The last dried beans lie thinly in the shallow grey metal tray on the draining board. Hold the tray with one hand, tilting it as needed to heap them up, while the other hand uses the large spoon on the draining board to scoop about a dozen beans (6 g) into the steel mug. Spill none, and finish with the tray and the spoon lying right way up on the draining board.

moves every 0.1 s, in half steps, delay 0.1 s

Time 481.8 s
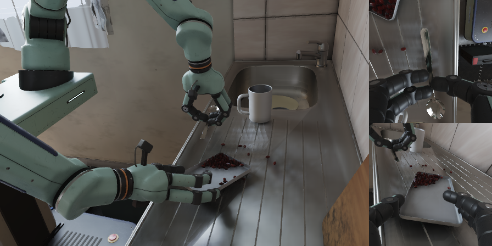C528 R489613389572543555566485426085t500440676i515532676m485565677e393507327 L502609449507598516406501535000t500512658i515489660m485492660e429476457

hold
hold
hold
hold
hold
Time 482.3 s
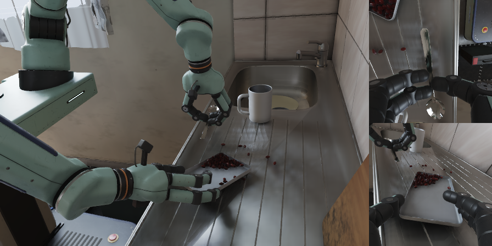C528 R489613389572543555566485426085t500440676i515532676m485565677e393507327 L502609449507598516406501535000t500512658i515489660m485492660e429476457

hold
hold
hold
hold
hold
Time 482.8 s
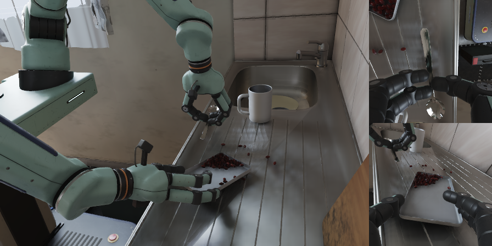C528 R489613389572543555566485426085t500440676i515532676m485565677e393507327 L502609449507598516406501535000t500512658i515489660m485492660e429476457

hold
hold
Li500502499
hold
hold
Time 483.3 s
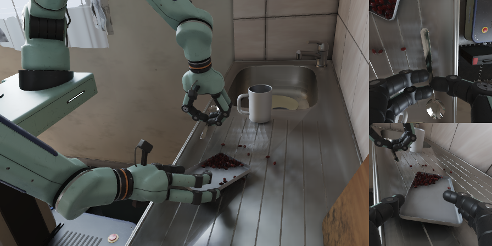C528 R489613389572543555566485426085t500440676i515532676m485565677e393507327 L502609449507598516406501535000t500512658i515489660m485492660e429476457

hold
hold
hold
hold
hold
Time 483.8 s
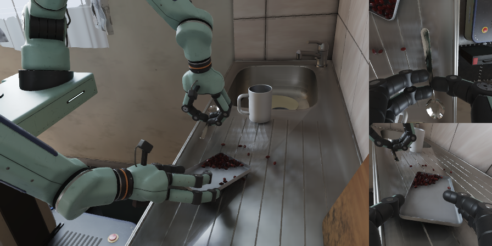C528 R489613389572543555566485426085t500440676i515532676m485565677e393507327 L502609449507598516406501535000t500512658i515489660m485492660e429476457

hold
hold
hold
hold
hold
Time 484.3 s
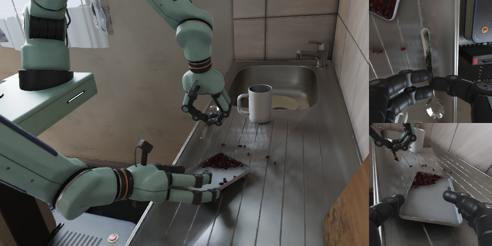C528 R489613389572543555566485426085t500440676i515532676m485565677e393507327 L502609449507598516406501535000t500512658i515489660m485492660e429476457

hold
hold
hold
hold
hold
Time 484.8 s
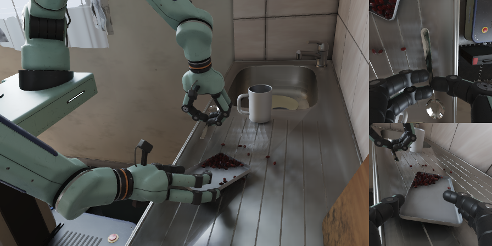C528 R489613389572543555566485426085t500440676i515532676m485565677e393507327 L502609449507598516406501535000t500512658i515489660m485492660e429476457

hold
hold
hold
hold
R494500510500502500500 L505496496496494497500
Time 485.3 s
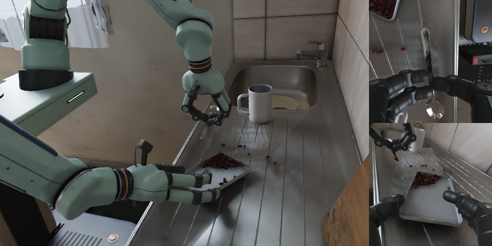C528 R489613389572543555566485426085t500440676i515532676m485565677e393507327 L502609449507598516406501535000t500512658i515489660m485492660e429476457

R492500515500504500500 L514490487492486493500
R488502526502506499500 L521484479488478488500
R484502535503510501500 L525480474485474487500
R481502543503512501500 L528480471482472486500
R481502547503514501500 L530480470482472486500
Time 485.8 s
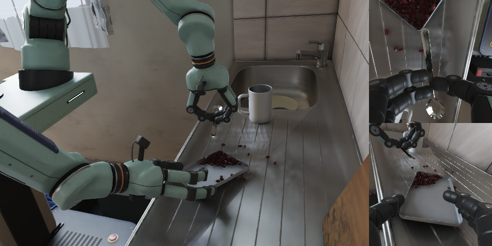C528 R487613395575542550560486421085t500440676i515532676m485565677e396506330 L508605443513599507402512515000t500512658i515489660m485492660e429475458

R479504548504514500500 L530480470482472486500
R477502549504514500500e537524526 L528478471482472486500
R477504549502514499500e538524528 L528478471483472484500
R479504548502514499500 L527480469483472484500
R485504543502512499500 L524484473485472483500
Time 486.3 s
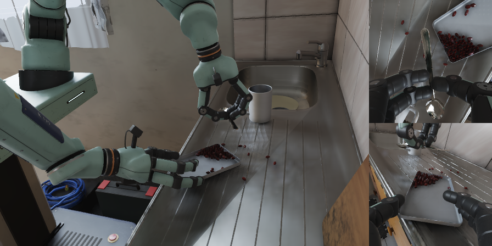C528 R482614407581541541549489413085t500440676i515532676m485565677e404508337 L517600434525597497404525487000t500512658i515489660m485492660e427474457

R492504535503510501500 L524488477489472483500
R502502528 L520494481493472481500
R509500522500504500500 L517498485497472479500
R515500517 L516500488500472478500
R520500513 L516500488500470478500
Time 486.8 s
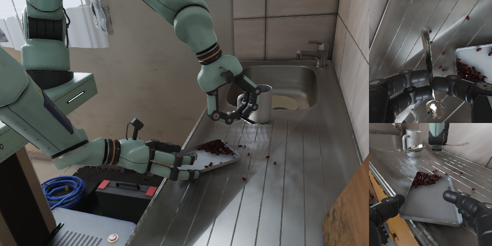C528 R483614413583542536544490411085t500440676i515532676m485565677e410509344 L524598429542591500416538461000t500512658i515489660m485492660e420478446

R519500511e510514506 L518500487500470478500
R514502511e509516505 L518498487500472478500
R508502507e509514505 L518500487502472477500
R505500506e507512505 L516500488500470478500
Re506512504 L518500487500470478500
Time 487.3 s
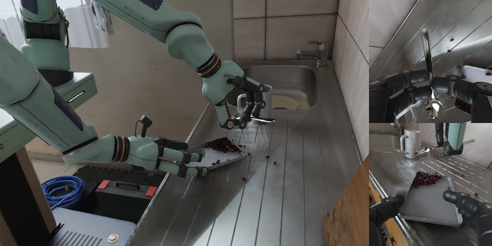C528 R488614415583541536544490411085t500440676i515532676m485565677e412509345 L529598426555583512436551443000t500512658i515489660m485492660e410490431

L518500487500472478500
L519500489500472478500
L518500487500472478500
L519500489500470478500
L518500487500470478500
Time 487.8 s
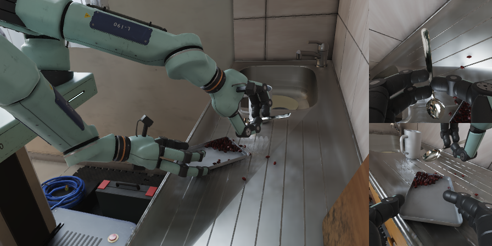C528 R488614415583542536544490411085t500440676i515532676m485565677e412509345 L536597422565570530468561428000t500512658i515489660m485492660e401519416

L519500489500472478500
L519500489500474478500
L514500493502476481500
L508500494500482487500
L502500499500490491500
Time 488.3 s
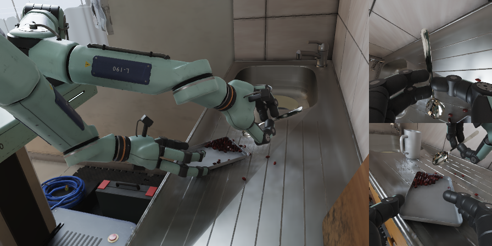C528 R488614415583542536544490411085t500440676i515532676m485565677e412509345 L540597420567559545494565424000t500512658i515489660m485492660e403537416

hold
hold
L497496504500502500500
hold
hold
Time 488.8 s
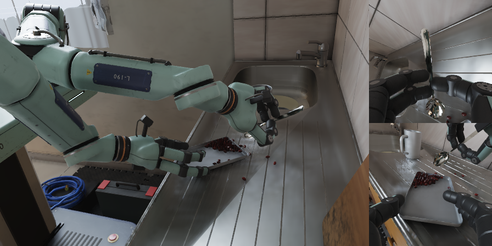C528 R488614415583542536544490411085t500440676i515532676m485565677e412509345 L541597420567557547497565424000t500512658i515489660m485492660e405541416

hold
hold
hold
hold
hold
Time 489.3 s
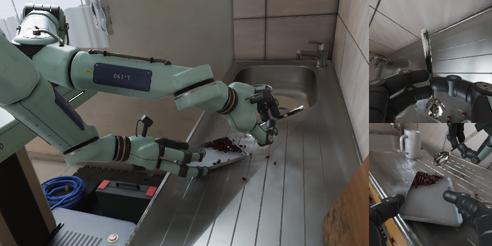C528 R488614415583542536544490411085t500440676i515532676m485565677e412509345 L541597420567557547497565424000t500512658i515489660m485492660e405541416

hold
hold
hold
hold
hold
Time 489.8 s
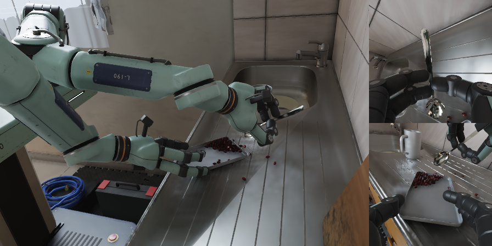C528 R488614415583542536544490411085t500440676i515532676m485565677e412509345 L541597420567557547497565424000t500512658i515489660m485492660e405541416

Lt500498500i500503498m500503498
hold
hold
hold
hold
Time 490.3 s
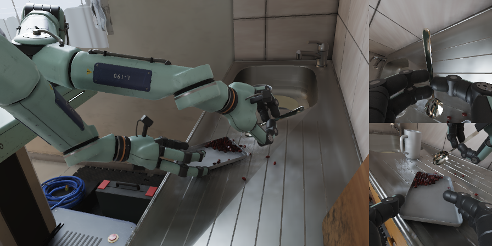C528 R488614415583542536544490411085t500440676i515532676m485565677e412509345 L541597420567557547497565424000t500512659i515490659m485492660e405541416

hold
hold
hold
hold
hold
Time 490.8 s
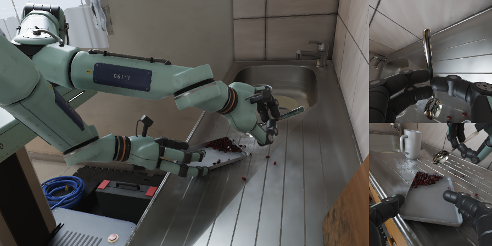C528 R488614415583542536544490411085t500440676i515532676m485565677e412509345 L541597420567557547497565424000t500512659i515490659m485493659e405541416

hold
hold
Li500501500m500502499
hold
hold
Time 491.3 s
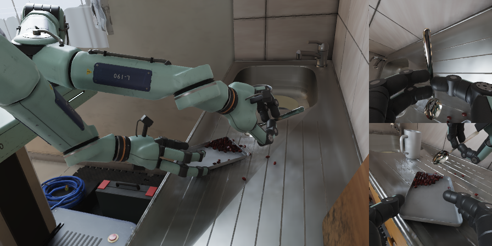C528 R488614415583542536544490411085t500440676i515532676m485565677e412509345 L541597420567557547497565424000t500512659i515490659m485493659e405541416

hold
Lm500501499
hold
hold
hold
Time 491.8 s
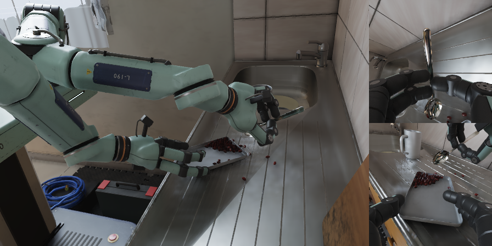C528 R488614415583542536544490411085t500440676i515532676m485565677e412509345 L541597420567557547497565424000t500512659i515490659m485493660e405541416

hold
Lt500497498i500500501
hold
hold
hold
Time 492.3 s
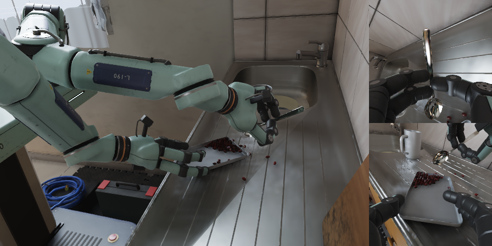C528 R488614415583542536544490411085t500440676i515532676m485565677e412509345 L541597420567557547497565424000t500512659i515490660m485492660e405541416

hold
hold
hold
hold
hold
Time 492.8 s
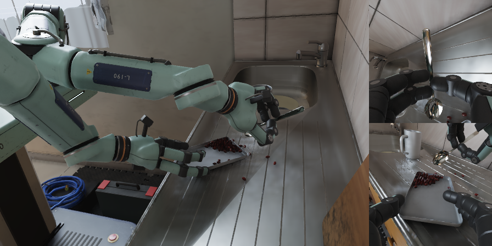C528 R488614415583542536544490411085t500440676i515532676m485565677e412509345 L541597420567557547497565424000t500512659i515490660m485492660e405541416

hold
hold
hold
hold
hold
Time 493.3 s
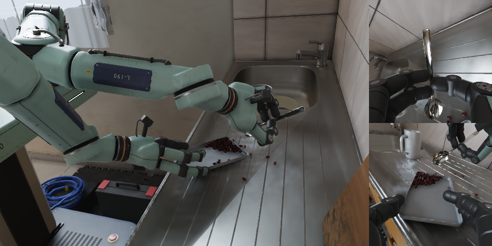C528 R488614415583542536544490411085t500440676i515532676m485565677e412509345 L541597420567557547497565424000t500512659i515490660m485492660e405541416

hold
hold
hold
hold
hold
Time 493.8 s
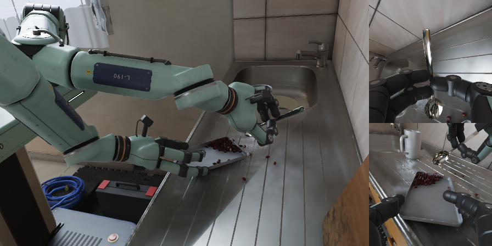C528 R488614415583542536544490411085t500440676i515532676m485565677e412509345 L541597420567557547497565424000t500512659i515490660m485492660e405541416

hold
hold
hold
hold
hold
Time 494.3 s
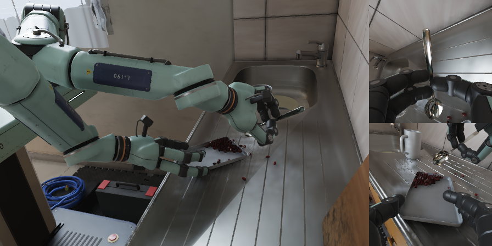C528 R488614415583542536544490411085t500440676i515532676m485565677e412509345 L541597420567557547497565424000t500512659i515490660m485492660e405541416

hold
hold
hold
hold
hold
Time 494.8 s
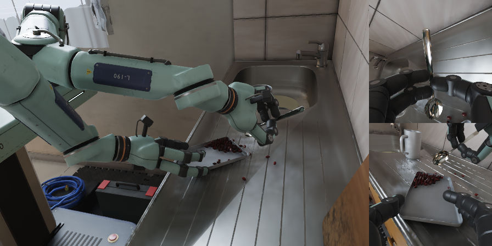C528 R488614415583542536544490411085t500440676i515532676m485565677e412509345 L541597420567557547497565424000t500512659i515490660m485492660e405541416

hold
Lm500501500
hold
hold
hold
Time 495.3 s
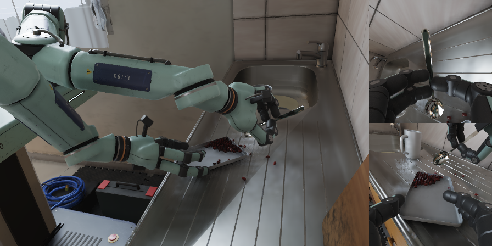C528 R488614415583542536544490411085t500440676i515532676m485565677e412509345 L541597420567557547497565424000t500512659i515490661m485492660e405541416

hold
hold
hold
hold
hold
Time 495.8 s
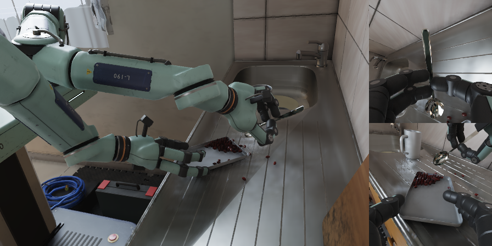C528 R488614415583542536544490411085t500440676i515532676m485565677e412509345 L541597420567557547497565424000t500512659i515490661m485492660e405541416

hold
hold
hold
hold
hold
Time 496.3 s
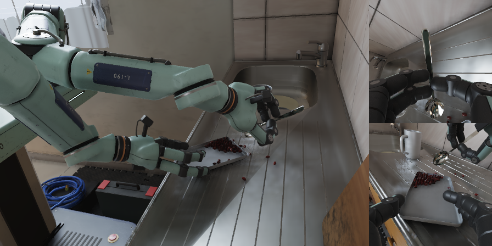C528 R488614415583542536544490411085t500440676i515532676m485565677e412509345 L541597420567557547497565424000t500512659i515490661m485492660e405541416

hold
hold
hold
hold
hold
